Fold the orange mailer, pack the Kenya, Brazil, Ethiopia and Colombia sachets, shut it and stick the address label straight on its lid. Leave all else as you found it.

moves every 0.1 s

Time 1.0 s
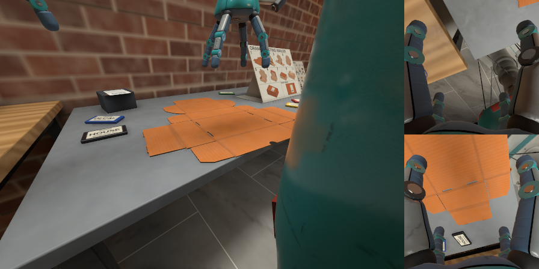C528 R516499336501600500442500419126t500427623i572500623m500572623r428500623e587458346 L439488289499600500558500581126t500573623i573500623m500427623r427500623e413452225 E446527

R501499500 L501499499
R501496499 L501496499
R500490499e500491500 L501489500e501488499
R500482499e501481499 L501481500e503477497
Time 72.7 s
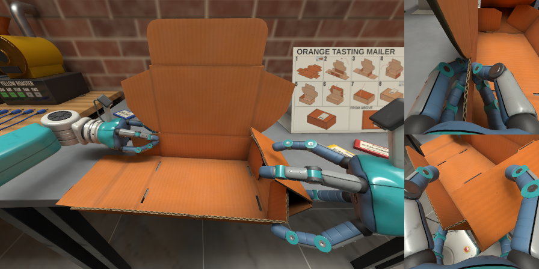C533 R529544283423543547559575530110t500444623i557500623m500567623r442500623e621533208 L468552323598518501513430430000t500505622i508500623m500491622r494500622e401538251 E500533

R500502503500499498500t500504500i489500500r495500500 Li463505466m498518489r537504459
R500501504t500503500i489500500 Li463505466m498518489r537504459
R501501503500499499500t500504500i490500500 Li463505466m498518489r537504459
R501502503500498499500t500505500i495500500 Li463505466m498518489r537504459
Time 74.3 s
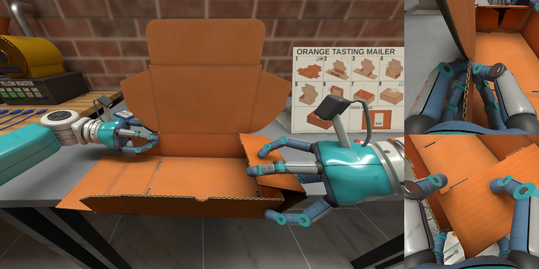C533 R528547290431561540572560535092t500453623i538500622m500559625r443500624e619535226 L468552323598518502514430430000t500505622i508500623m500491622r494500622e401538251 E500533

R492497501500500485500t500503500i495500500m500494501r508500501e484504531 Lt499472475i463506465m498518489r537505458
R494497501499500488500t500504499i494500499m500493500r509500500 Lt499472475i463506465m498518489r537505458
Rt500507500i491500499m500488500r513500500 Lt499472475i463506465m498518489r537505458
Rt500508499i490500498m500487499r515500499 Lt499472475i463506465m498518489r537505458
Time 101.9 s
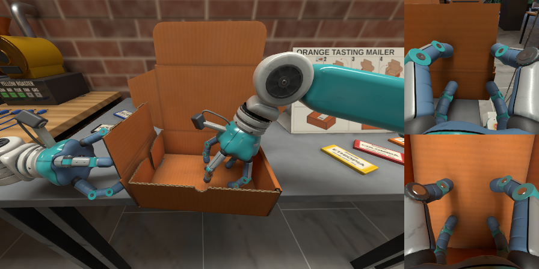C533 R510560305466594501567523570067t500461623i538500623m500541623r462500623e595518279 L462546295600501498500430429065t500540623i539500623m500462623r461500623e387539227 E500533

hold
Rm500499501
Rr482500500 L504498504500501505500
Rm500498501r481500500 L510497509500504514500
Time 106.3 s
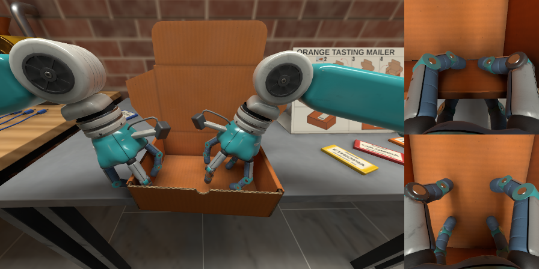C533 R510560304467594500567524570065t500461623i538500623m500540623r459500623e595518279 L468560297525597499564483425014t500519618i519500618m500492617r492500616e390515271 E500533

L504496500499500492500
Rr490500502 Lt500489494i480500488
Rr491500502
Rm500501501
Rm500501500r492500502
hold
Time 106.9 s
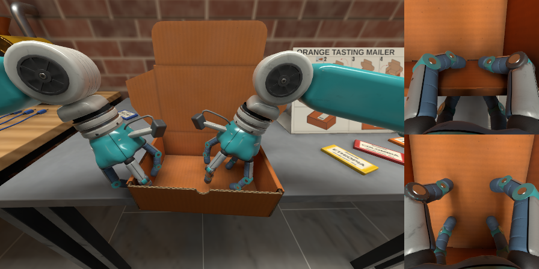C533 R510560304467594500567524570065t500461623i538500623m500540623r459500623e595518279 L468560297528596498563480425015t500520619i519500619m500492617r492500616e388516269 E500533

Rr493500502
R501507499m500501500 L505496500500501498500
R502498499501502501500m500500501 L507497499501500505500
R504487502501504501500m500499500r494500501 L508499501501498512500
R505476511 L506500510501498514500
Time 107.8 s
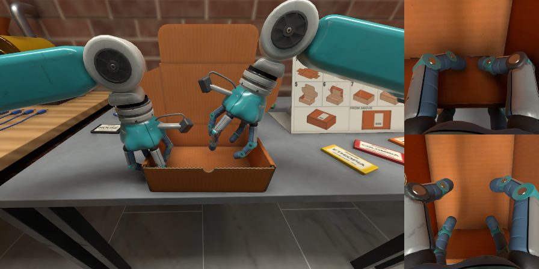C533 R513545317466594501568524569064t500461623i538500623m500539623r459500624e594509285 L470560309503600501569499427014t500519618i518500618m500492617r493500617e402511281 E500533

R505469536500498500500 L500502533500498501500t500491495i482500490m500519486r518500486
R505469531500498500500 L500502530500498500500t500490494i480500488m500520484r519500485
R504471526 L499502524
R503482515500499500500 L499502514t500490495
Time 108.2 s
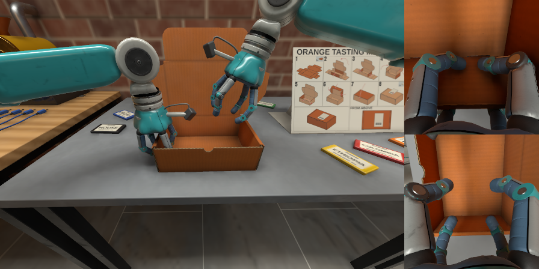C533 R515531331466594500567524570064t500461623i538500623m500539623r461500623e590499291 L470560322501600500571500429013t500519618i518500618m500492617r493500616e407508285 E500533

Lt500493497i483500491m500517487r516500488
Lt500490495i480500488m500520484r519500485
hold
R500499500
hold
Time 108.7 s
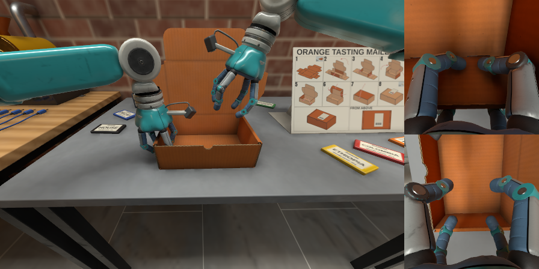C533 R515530332466594500566524571064t500461623i538500623m500539623r461500623e590498291 L470560323501600501571500429013t500519618i518500618m500492617r493500616e408508285 E500533

L501502500500499499500t500492496i483500490m500517487r516500488
L502501500500497499500t500499501i493500498m500502498r502500498
L503500500500497500500t500508504i507500504m500484505r483500505
L502499499t500512505i512500505m500477506r476500507
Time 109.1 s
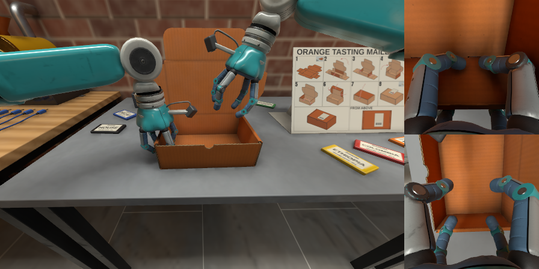C533 R515530332466594500566524571064t500461623i538500623m500539623r461500623e590498291 L471560323501600501573500431024t500523620i520500620m500486619r486500619e408508285 E500533

L501492499t500512504i515500505m500475506r475500506
L500480498t500506502i509500502m500486503r486500503
L500472502i503500501m500495501r495500501
L500469507
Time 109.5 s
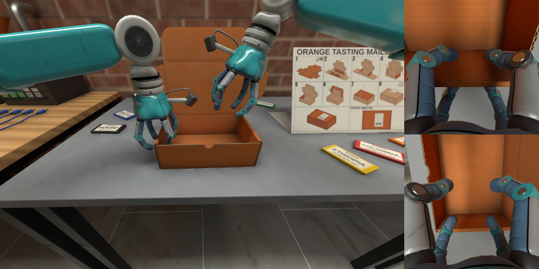C533 R515530332466594500566524571064t500461623i538500623m500539623r461500623e590498291 L471551324501600501573500431050t500532623i531500623m500468623r468500623e408505287 E500533

L500468512t500499500r501500500
L501470514
L502478512
L501489505
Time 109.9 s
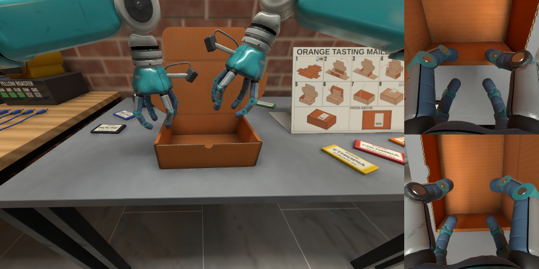C533 R515530332466594500566524571064t500461623i538500623m500539623r461500623e590498291 L471540330501600501573499432049t500531623i531500624m500468623r469500623e411499290 E500533

hold
hold
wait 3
L500498498
hold
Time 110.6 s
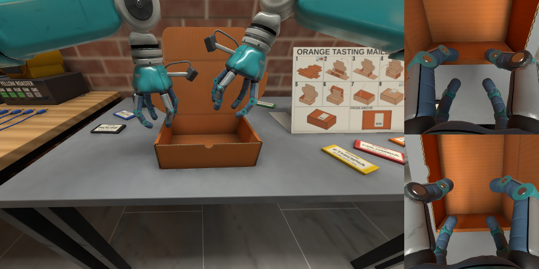C533 R515530332466594499566524571064t500461623i538500623m500539623r461500623e590498291 L471540329501600501573499431049t500531623i531500624m500468623r469500623e411498291 E500533

L500498499
hold
hold
L503498502500499499500t500494500i494500500m500505500r506500500
L505498505500499498500
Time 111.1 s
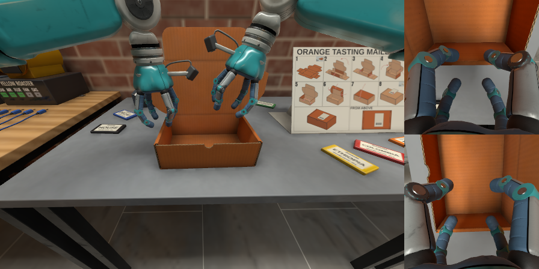C533 R515530332466594500566524571064t500461623i538500623m500539623r461500623e590498291 L472540330502600501573499432044t500528623i529500624m500471623r471500623e411498291 E500533

Lt500494500i493500500m500505500r506500500
L501499500t500494500i493500500m500505500r506500500
L500500499t500494500i493500500m500505500r506500500
Lt500494500i493500500m500505500r506500500
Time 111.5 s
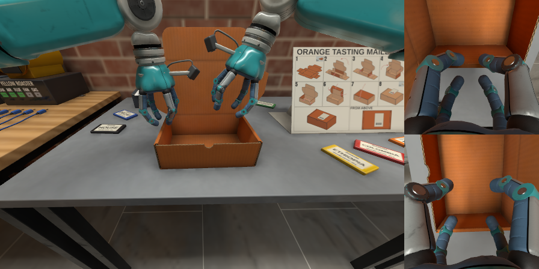C533 R515530332466594500566524571064t500461623i538500623m500539623r461500623e590498291 L473540331503600501573498432031t500520623i521500624m500476623r478500624e412498291 E500533

L500502500t500494500i493500500m500506500r506500500
L500504501t500494500i493500500m500506500r506500500e499499500
L500505501t500494500i493500499m500506500r506500500
L499505500t500494500i493500499m500506500r506500500
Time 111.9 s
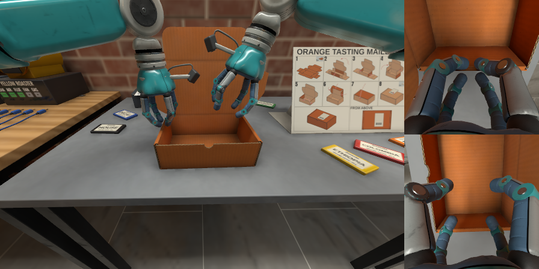C533 R515530332466594499566525571064t500461623i538500623m500539623r461500623e590498291 L473542332503600501573498432017t500513623i513500624m500483624r485500624e412498291 E500533

L500507499t500494499i493500499m500506499r506500499
L500508499t500494500i494500500m500506500r506500500
L500509499t500495500i495500500m500506500r506500500
L500512500t500495500i494500500m500505500
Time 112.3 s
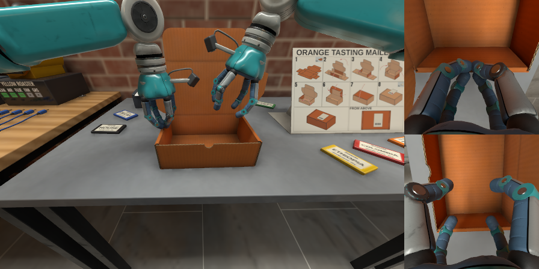C533 R515530332466594500566524571064t500461623i538500623m500539623r461500623e590498292 L473544332503600501573499432005t500507624i508500624m500489623r489500623e412499291 E500533

Lt500495499m500506500r506500500
L501512500m500505500r505500500
Lm500505500r505500500
Lm500506500r505500500
R504499500500501500500t500496500i504500500m500504500r496500500 L502510499t500502499i502500498m500500499r499500500
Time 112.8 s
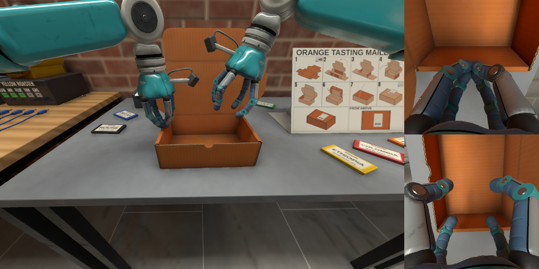C533 R515530332466594500566524571064t500461623i538500623m500539623r461500623e590498292 L472544332503600502574499432002t500507625i507500626m500491624r493500624e412499291 E500533

R523499494499505498500t500488500i513500500m500512500r488500500e521498494 L502496499t500511499i510500498m500490499r489500499
R545499487498509496500t500483500i518500500m500517500r483500500 L500480497t500518499i518500498m500479498r478500498
R554498482498511496500 L490470488500498499500t500519499i525500499m500473499r471500498
R554497480498512495500 L477473476501497499500t500524499i527500500m500473500r473500500e467484495
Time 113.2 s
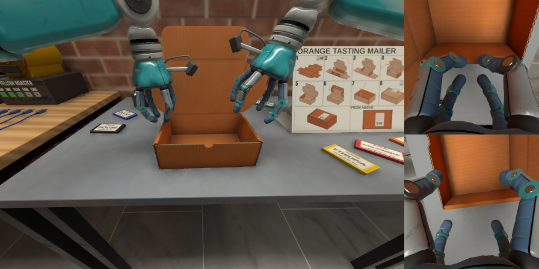C533 R532530327470595502575523562094t500446624i554500624m500553624r447500624e604498285 L471537329503600501574498433034t500523624i522500623m500475623r476500622e409497291 E500533

R553498482498512495500 L468483470500497500500t500519500m500483501e459484490
R555499484498512495500 L466488468500497500500t500512500r491500501e456483486
R555500485497511495500 L466494465499496500500e457489481
R555500488497512495500 L467497467499496500500e463495479
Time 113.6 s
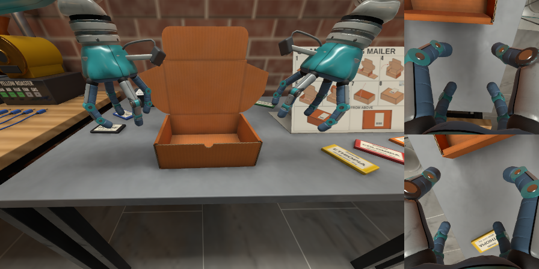C533 R556530320478597503587518547099t500444623i557500623m500556623r444500623e622495274 L456532316503600501578498437069t500541624i541500623m500459623r458500623e390490284 E500533

R555500493498512495500 L480499480
R556501498498512495500
R558502504497512495500
R556503509497512495500 L500498500
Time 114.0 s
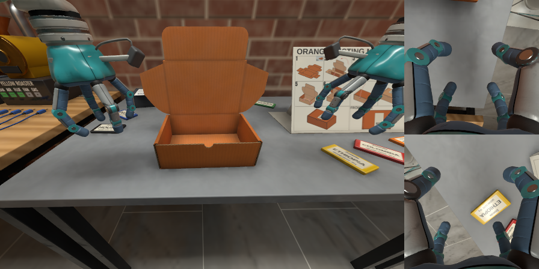C533 R581531320485599503595513529099t500444623i557500623m500556623r444500623e633490262 L452532311504600501579498438069t500542623i541500623m500459623r458500623e385490281 E500533

R554503512498511494500
R555503515498511494500
R554504516498512495500
R553504516498512495500
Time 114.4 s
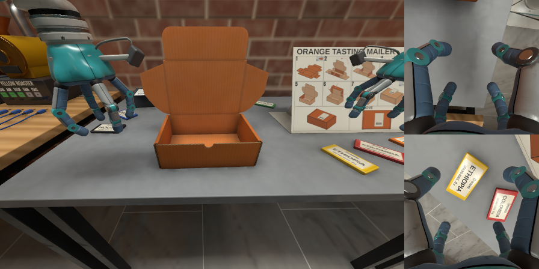C533 R605533326493600502599507511099t500444623i557500623m500556623r444500623e636487259 L451532311504600501579498438069t500542623i541500623m500459623r458500623e385490281 E500533

R553503516498511494500
R549503515498510495500
R530502509499506497500
hold
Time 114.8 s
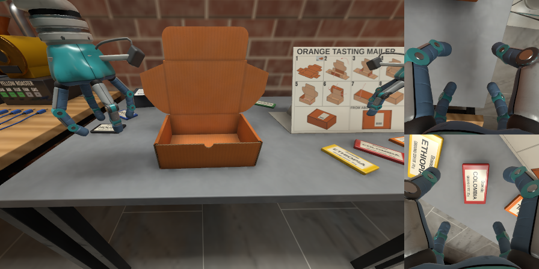C533 R625534333499600499600501497099t500444623i557500623m500556623r444500623e635486261 L452532311504600501579498438069t500542623i541500623m500459623r458500623e385490281 E500533

R500498499
L500499499
hold
R500499499
hold
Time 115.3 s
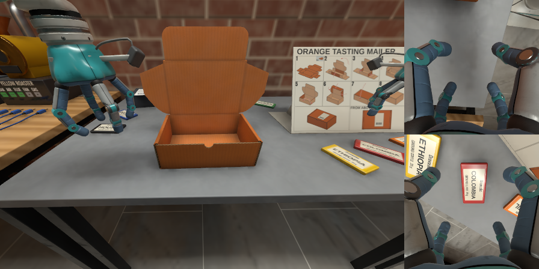C533 R625534333500600500600500497099t500444623i557500623m500556623r444500623e635486261 L452532311504600501579498438069t500542623i541500623m500459623r458500623e385490281 E500533

R500498498
hold
hold
hold
R504517495
